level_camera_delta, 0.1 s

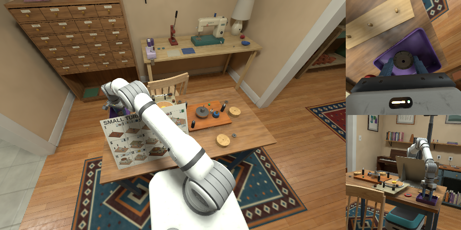R -381 726 601, -1 100 1, -96 -1 29, 54. Base. Head -11 51. Camera 1546, 0 78 62, 100 0 0

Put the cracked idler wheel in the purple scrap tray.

R500504499500500500490 B500500500
